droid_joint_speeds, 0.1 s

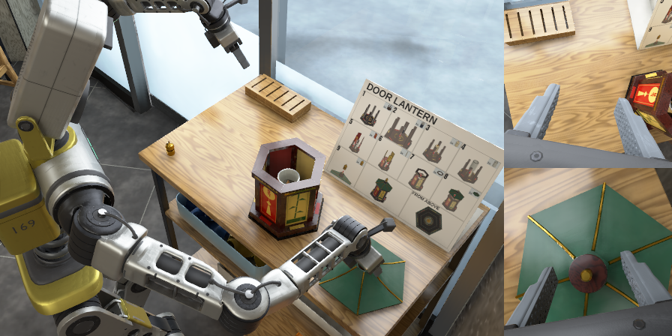R joints 66 53 -72 68 -107 58 9, 600 -391 68, 42 4 -91, 10 -99 0, 70. L joints 114 34 -93 85 -88 84 43, 558 150 353, 42 -6 -91, -14 -99 0, 61. Torso joints 416. Base. Camera 40 -832 1133, 33 59 -74, 87 -50 -1

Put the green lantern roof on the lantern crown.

[0.00, -0.02, 0.00, -0.02, 0.01, 0.00, -0.01, 0.73, 0.00, 0.00, 0.00, 0.00, 0.00, 0.00, 0.00, 0.45, 0.000, 0.000, 0.000, 0.00]
